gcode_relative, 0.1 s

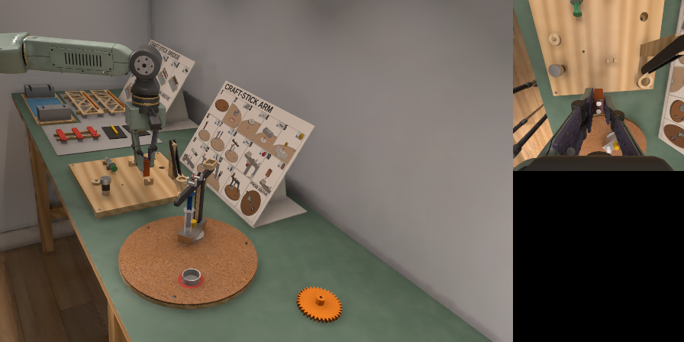R 665 72 108, 0 0 -100, 93 -37 0, 16. Base. Camera 82 -665 560, 74 51 -44, 61 -78 13

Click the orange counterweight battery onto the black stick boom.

G91 G1 X4.9 Y-14.3 Z12.4 A0.0 B0.0 C-4.1 S8.7
